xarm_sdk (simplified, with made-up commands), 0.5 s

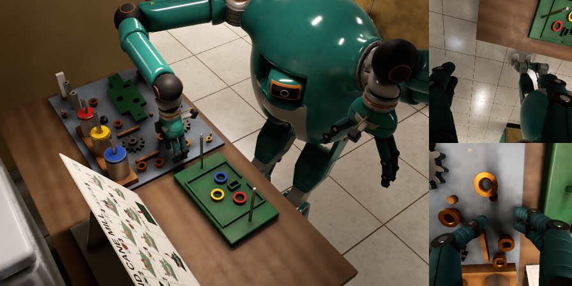R 436 -133 38, 0 0 -100, 18 98 0, 38, tips 0 -28 145, 12 27 147, -12 27 147. L 323 332 306, 0 0 -100, 0 -100 0, 126, tips 0 75 145, 12 -74 147, -12 -74 147. Base. Camera 926 521 928, -49 -48 -73, -72 70 2
right.set_servo_cartesian([436.2, -132.6, 38.1, -179.9, 0.1, 169.9])
right.set_gripper_position(255)
right.move_thumb(0.0, -28.0, 145.4)
right.move_index(11.5, 26.9, 146.6)
right.move_middle(-11.5, 26.9, 146.6)
left.set_servo_cartesian([323.4, 332.5, 305.7, 180.0, 0.0, 0.2])
left.set_gripper_position(850)
left.move_thumb(0.0, 75.1, 145.5)
left.move_index(11.5, -74.1, 146.5)
left.move_middle(-11.5, -74.1, 146.5)
base.move(0.0, 0.0, 0.0)

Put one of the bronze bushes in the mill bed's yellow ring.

right.set_servo_cartesian([452.8, -132.5, 77.5, -180.3, -0.2, 154.1])
right.set_gripper_position(254)
right.move_thumb(0.0, -28.2, 145.7)
right.move_index(11.5, 26.6, 147.0)
right.move_middle(-11.5, 26.6, 147.0)
